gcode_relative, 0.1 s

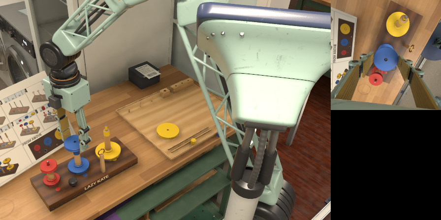R 626 250 178, 0 0 -100, -96 -27 0, 74. Base. Camera -236 603 1012, 59 -52 -62, -64 -77 4

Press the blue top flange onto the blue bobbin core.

G91 G1 X-0.1 Y0.5 Z-5.0 A0.0 B0.0 C0.0 S64.3
